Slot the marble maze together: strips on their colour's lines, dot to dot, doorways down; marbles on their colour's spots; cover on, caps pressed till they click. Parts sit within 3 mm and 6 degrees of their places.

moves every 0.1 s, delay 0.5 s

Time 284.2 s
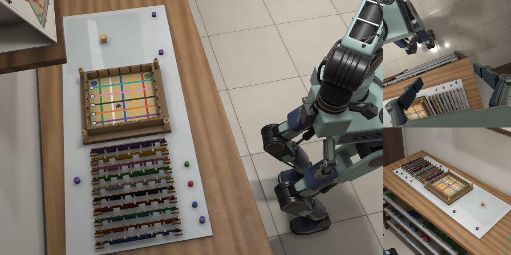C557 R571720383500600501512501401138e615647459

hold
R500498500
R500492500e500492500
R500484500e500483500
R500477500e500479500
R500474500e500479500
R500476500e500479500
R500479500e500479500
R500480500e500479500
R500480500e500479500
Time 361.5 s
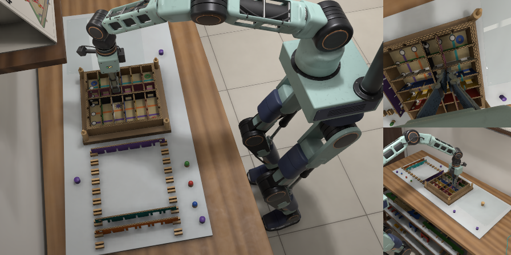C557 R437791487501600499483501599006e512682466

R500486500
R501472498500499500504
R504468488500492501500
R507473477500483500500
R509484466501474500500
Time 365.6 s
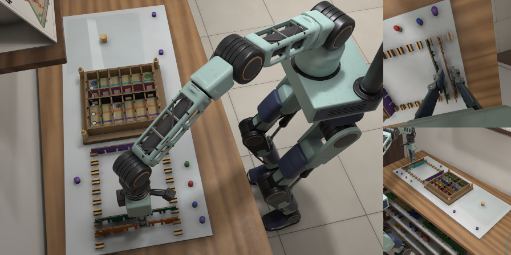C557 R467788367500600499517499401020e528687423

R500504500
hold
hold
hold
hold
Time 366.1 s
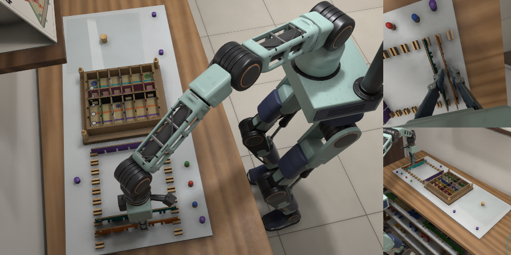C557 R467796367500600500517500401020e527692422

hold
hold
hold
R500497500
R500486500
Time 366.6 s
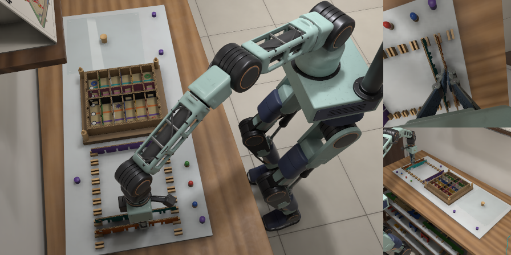C557 R467797367500600500517500401003e527693422

R500473500
R501464501
R500460504
R497463516
R495470529
R492483544e497468529
R490495553e494473532
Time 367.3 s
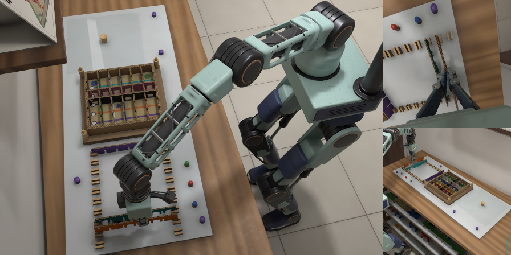C557 R467789367500600500517500401003e528689423

R489500557e495476532
R490499558e496479531
R490500557e497483530
R489500558e497486530
R489500557
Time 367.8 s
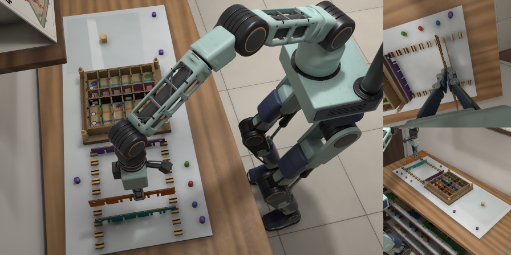C557 R465774382499600500517500402003e529672432

R490499556
R490500557
R489500558
R489500558501500500500
R489499558
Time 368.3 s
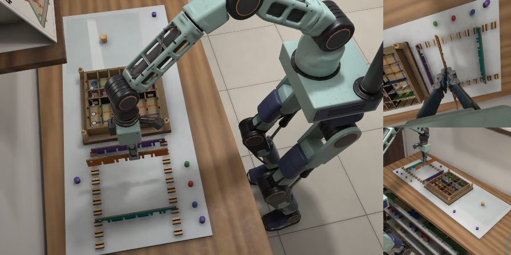C557 R459773414500600500517500402003e527661449

R490499556
R491501553
R492505543
R494510532
R496513518
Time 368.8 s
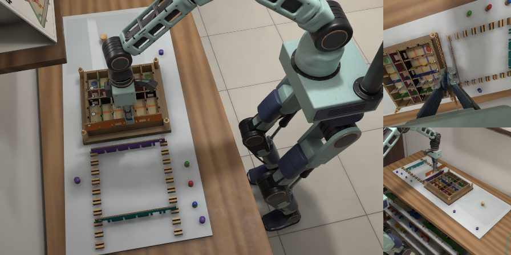C557 R454773445500600500517500402003e526657465

R498514508
R500510502
R500504501
R500501500
hold
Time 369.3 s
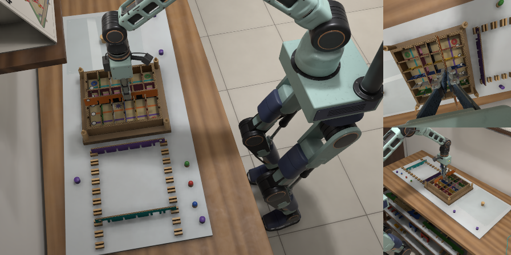C557 R450776468500600500517500402003e524658477

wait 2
R500501500
R501502500500501501500
R501503500
R500503500499500501500
R500504500
R500504500
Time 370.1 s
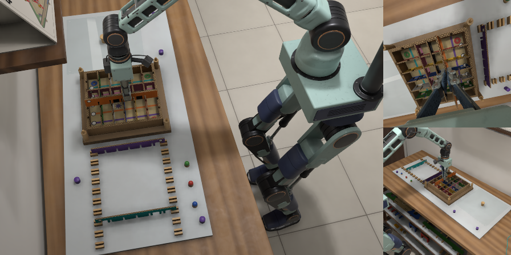C557 R449780469500600500517500402003e522660478

R501503500
R501502500
R501502500
R500503500
R500505500501500499500
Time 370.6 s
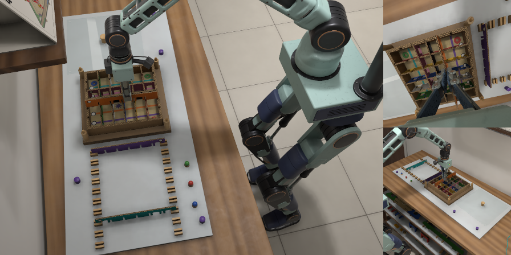C557 R449781470498600499517500401003e522660478

R500505500
R500504500500500498500
R500504500
R500505500
R500506500
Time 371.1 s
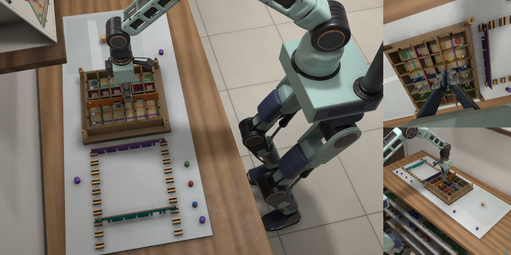C557 R450783469498600500517500401003e522661478

R500506500
R500506500
R500505500
R500505500
R500506500
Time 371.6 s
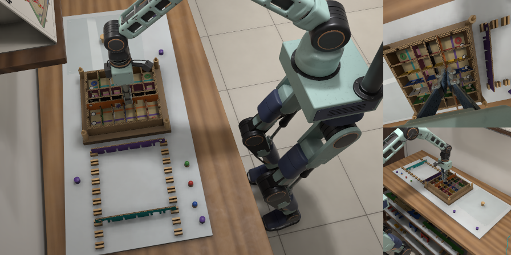C557 R450785469501600500517500401003e520663478

R500506500
R500506500
R500506500
R500504500
hold
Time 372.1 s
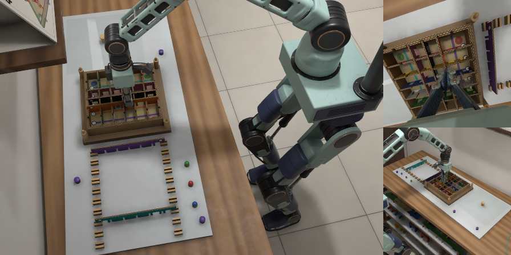C557 R450789469501600500517500401003e519665478

hold
R500501500500500500510
hold
hold
hold
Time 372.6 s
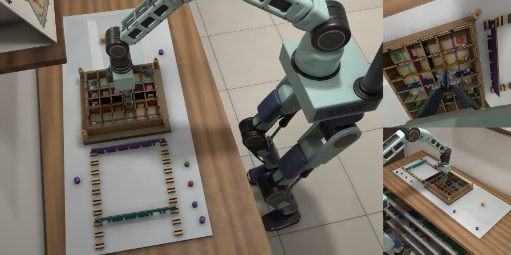C557 R450791469500600500517500401003e518667478

hold
hold
R500493500
R500480500
R501471494500500500504
R503469484
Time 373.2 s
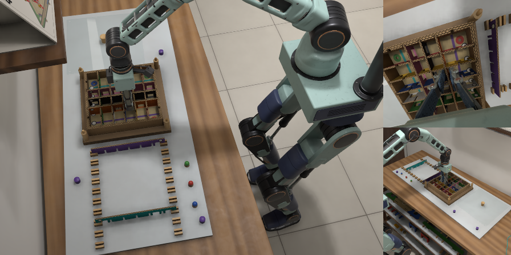C557 R450792469500600500517500401016e518667478

R506477469
R508489454
R509498446
R510501443
R510501444
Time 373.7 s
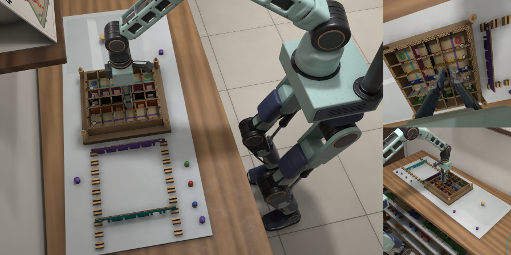C557 R450784469500600500517500401016e521662477

R510500444
R510500443
R511500443
R510500443
R510500444e501513475
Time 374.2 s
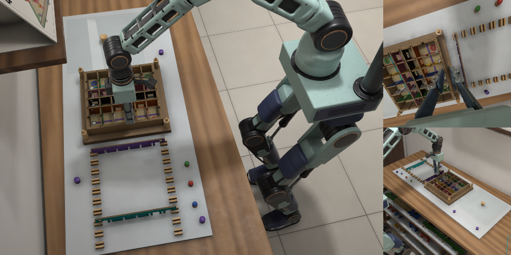C557 R454778444500600500517500401020e524659465

R510501444
R510500445
R510501444
R509502447
R507509458
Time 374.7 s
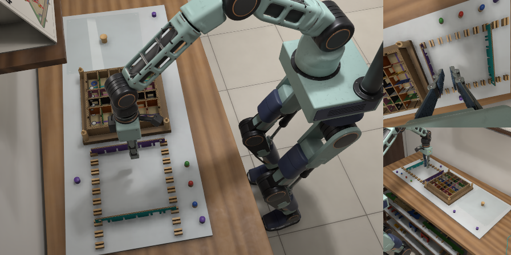C557 R459778413500600501517501401020e526663449

R505519473
R503523486
R501520494
R499513499
R499507501
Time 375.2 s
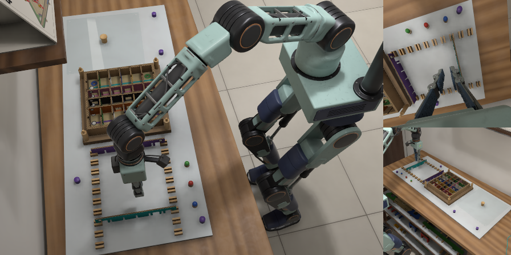C557 R464779383501600501517501401020e527674433

hold
R500501500
hold
R500500500
hold
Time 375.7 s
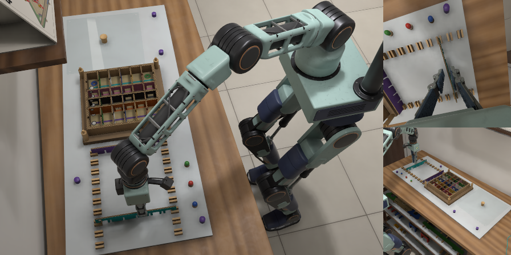C557 R466788375501600501517501401020e527683428

hold
R501509500
R501516500
R500518500500499500500
R499515500500499501480
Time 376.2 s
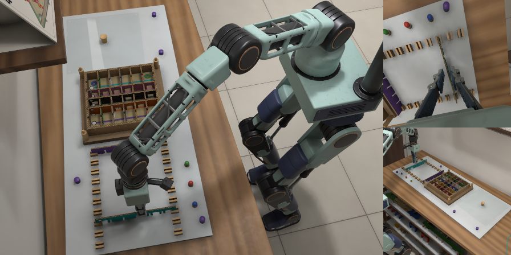C557 R466789375500600500517500401020e526683428

R500509501
hold
hold
hold
hold
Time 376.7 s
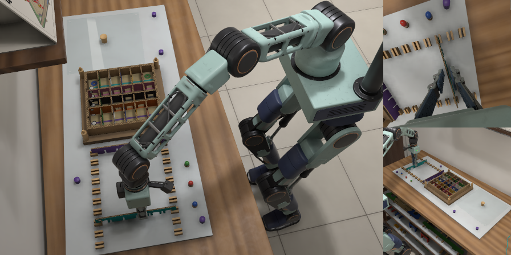C557 R466794375501600500517500402020e526686427

hold
hold
hold
hold
R500497500
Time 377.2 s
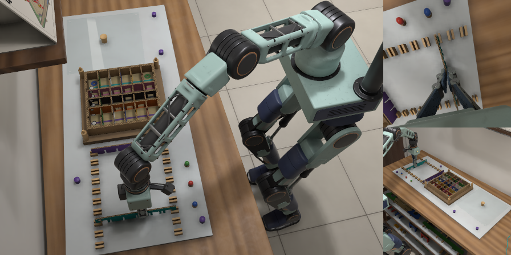C557 R466796376500600500518500402003e526686427

R500485500
R500472500
R500461501
R500459505500500499500
R497464519
R494473535
R491485548
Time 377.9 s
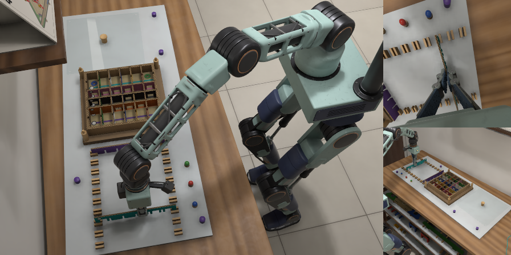C557 R466792376499600500517500402003e526685427

R490495556
R489500560
R489500560
R489500560
R489500559
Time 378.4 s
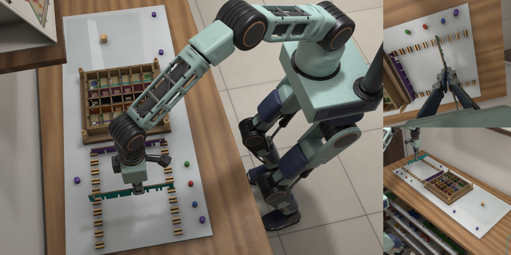C557 R464774389500600500518500402003e528667438

R489500559
R489500560
R489500561
R489500559
R489500559501500500500
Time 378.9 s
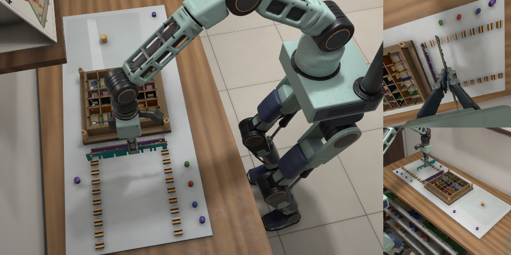C557 R458774422500600499518499402003e527659455

R489500560
R489500559
R489500559
R490500557e496506531
R490501556
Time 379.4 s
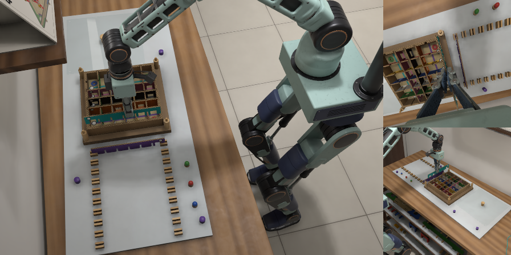C557 R453773452500600500518500402003e526657468

R491505548
R493509535
R496513520
R498514508
R500510502
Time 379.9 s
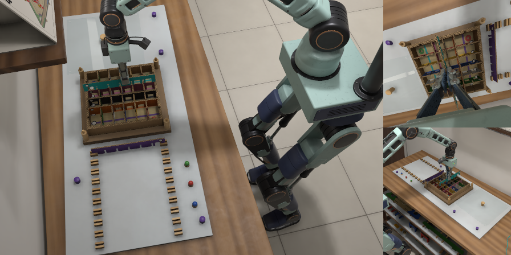C557 R447773484500600500518500402003e524659484

R500504501
hold
R500501500
hold
hold
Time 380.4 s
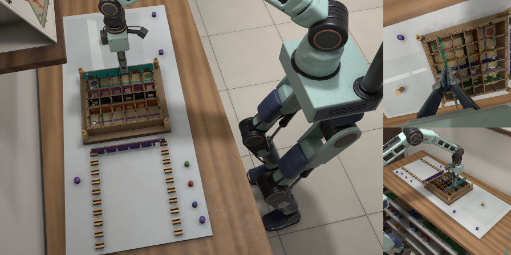C557 R445779497500600500518500402003e521665492

hold
R501501500500501501500
R501502499
R501503499500500501500
R500503500
R500503500
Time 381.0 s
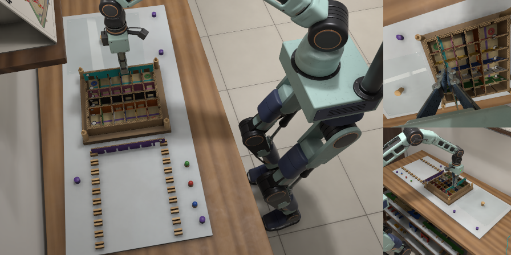C557 R445780498500600500518500402003e520665492

R500503500
R501503500
hold
R501502501
R500504500
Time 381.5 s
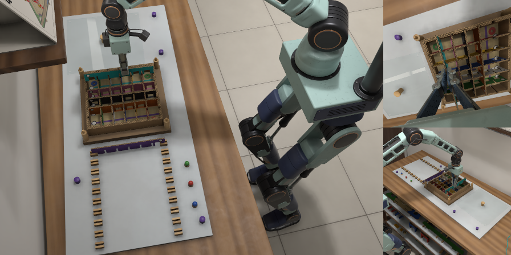C557 R445781497499600500517500401003e521665492

R500505500500500499500
R500505500500500498500
R500505500
R500505500
R500506500500500500500
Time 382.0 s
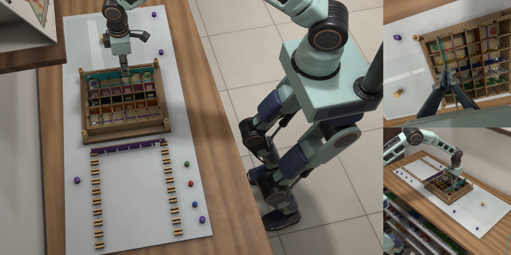C557 R445783497499600500517500401003e521665492

R500506500
R500506500
R500506500
R500505500
R500505500
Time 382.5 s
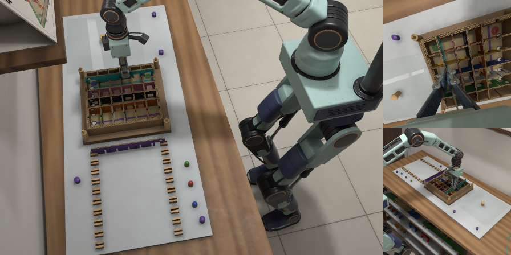C557 R445785497501600500517500401003e519668492

R500506500
R500506500
R500506500
R500505500
R500503500
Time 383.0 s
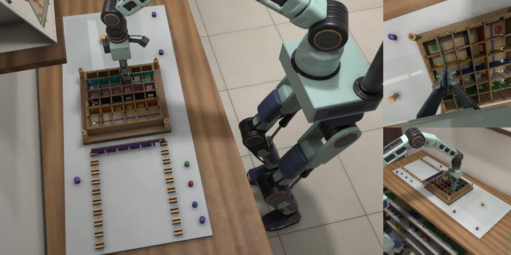C557 R445788497501600500517500401003e518669492

hold
hold
R500501500500500499510
hold
hold
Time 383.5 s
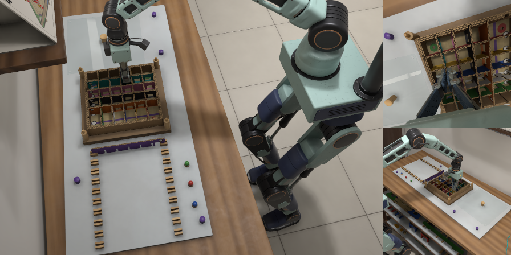C557 R445791497500600500517500401003e517671492

hold
hold
hold
R500492500
R500478500
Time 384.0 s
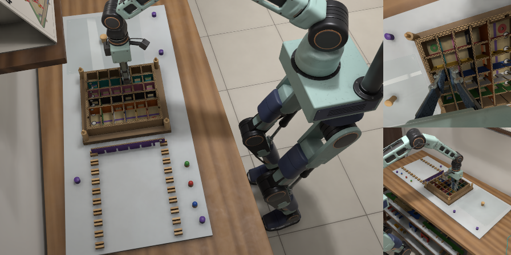C557 R445792498501600500517500401016e517671493

R500469496500496500504
R501470490500487500500
R500479484500478500500
R500490479500471500500
R500498476500467500500
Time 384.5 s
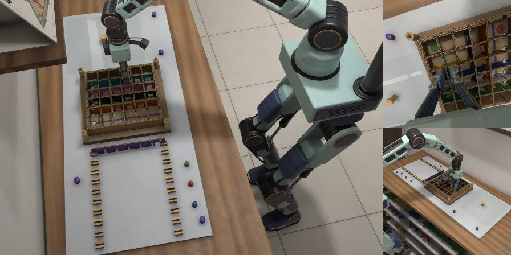C557 R445789497501600500517500401016e517671492

R501500475500466500500
R501501476500466499500
R501500476500466500500
R500500475500466500500
R501500475500466500500
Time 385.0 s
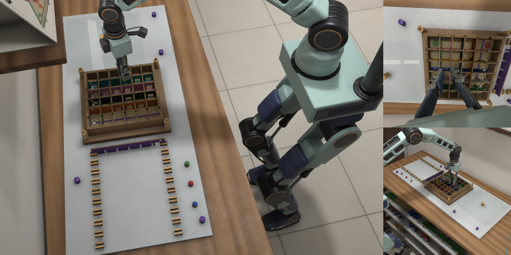C557 R445778490500600500552500415020e521664491

R501501475500465500500
R501501475500466500500
R501500475500466500500
R500500475500466500500
R500500476500466500500
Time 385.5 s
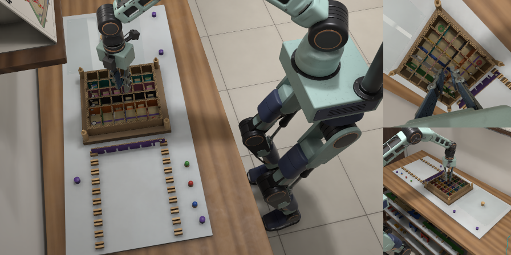C557 R445778476501600500593500464020e521664489

R501500475500466499500
R501500475500466499500
R501501476500467500500
R501500476500466500500
R501500475499465500500
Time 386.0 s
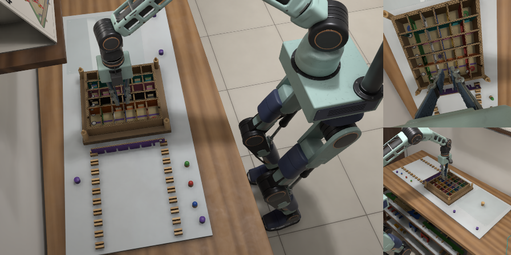C557 R446778462500600500596500528020e519666487

R500501475499466500500
R500501475500466500500
R501500476500467500500
R501500476500467500500
R501506479500471500500e494513496
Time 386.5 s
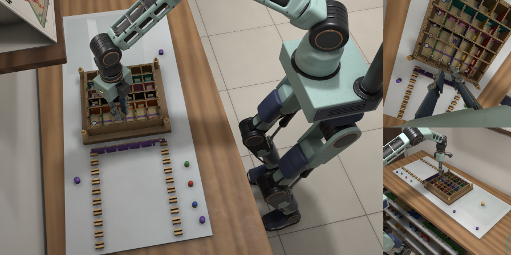C557 R446778449501600501559499581020e517669485

R500517485500479500500
R500523492500487500500
R500521496
R500515499
R499508500
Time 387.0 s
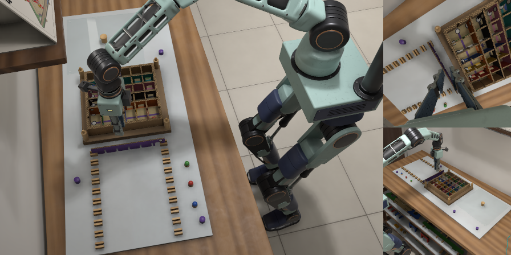C557 R446779435500600501495499600020e513676480

R500503500499500500500
hold
hold
hold
R500508499
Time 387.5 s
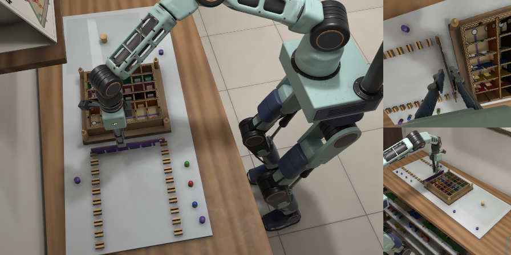C557 R446788432501600501483499599020e511681479

R499516499500500501500
R499519499
R500516500500500500480
R500509500
hold
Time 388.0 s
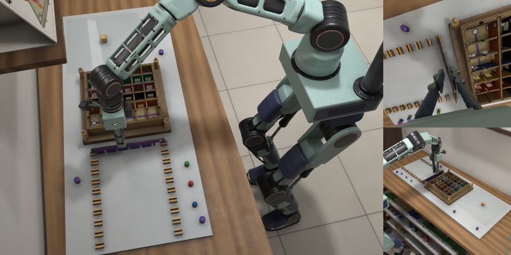C557 R446789432500600500483500599020e511682479

hold
hold
hold
hold
hold
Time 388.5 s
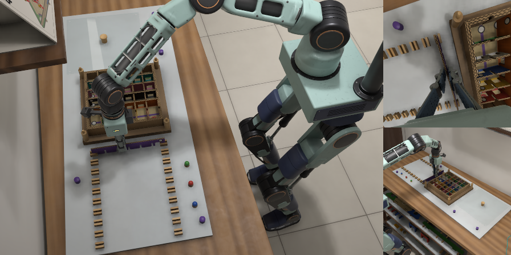C557 R446796432500600500483500599005e510686478

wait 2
R500498500
R500486500
R500472500
R500462501
R501460501500503500500
R501464503499511500500
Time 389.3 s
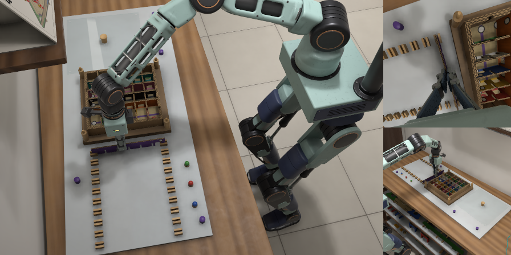C557 R446796432500600500483500599003e510686478

R502472506499521499500
R501485509500528499500
R502496510500531500500
R502500510500532500500
R502500511500533500500
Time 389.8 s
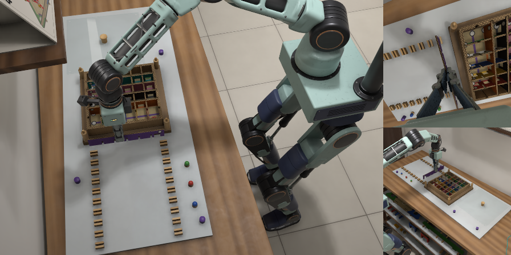C557 R446781432499600500485500599003e513677480

R501500511500533499500
R502500510500533499500
R502500510500533500500
R502500510500533500500
R502500510500532500500
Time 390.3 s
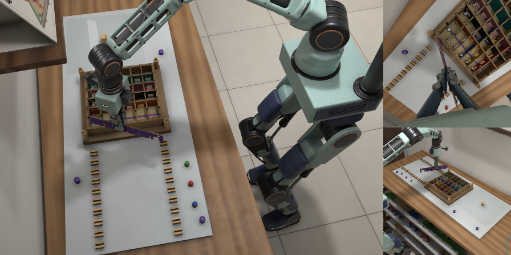C557 R447773437499600500535501593003e517669480

R502500510500532500500
R502500511500533500500e504494502
R501500511500533500500
R502500511499533500500
R502500510499533500500
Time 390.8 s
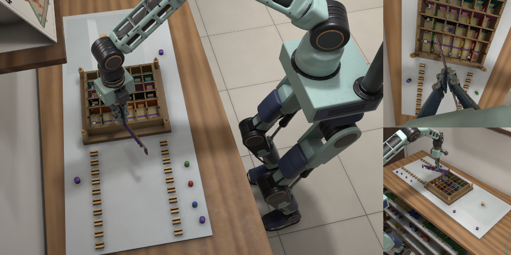C557 R448774443500600500584500554003e519665479

R502499510500533500500
R502500510500533499500
R502500510500533500500
R501500511500533500500
R501499510500532500500
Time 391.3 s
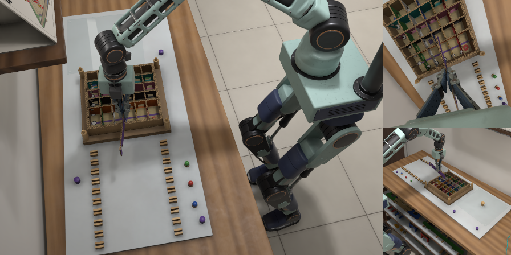C557 R449774448500600500600500495003e521662479

R502500510500533500500
R502500510500533500500
R502501510499531500500
R501505508499527500500
R501509507500521500500
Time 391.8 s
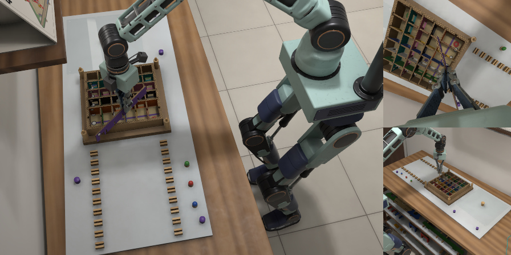C557 R450774454500600500577500436003e523659477

R501513504500512499500
R501515501500505500500
R500511501
R500505500
hold
